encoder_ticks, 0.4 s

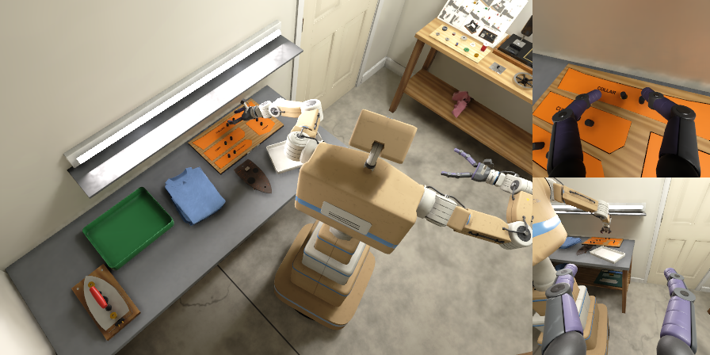R joints 36 72 -28 94 -58 59 132, 368 -282 332, 9 98 -17, 99 -10 -4, 126, tips 0 -74 146, 0 74 147. L joints 72 6 114 79 11 2 13, 275 766 108, -13 81 -57, 99 10 -9, 59, tips 0 38 146, 0 -38 147. Torso joints 539. Base. Camera -787 -49 1684, 45 26 -86, 49 -87 0
2454,2865,1726,3117,1388,2716,3554,126,0,-74,146,0,74,147,2871,2121,3350,2951,2176,2067,2191,59,0,38,146,0,-38,147,539,0,0,2048

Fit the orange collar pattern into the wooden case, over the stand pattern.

2453,2866,1727,3118,1389,2716,3555,126,0,-74,146,0,74,147,3006,2073,3319,3112,2279,2014,2060,60,0,39,146,0,-38,146,539,0,0,2048
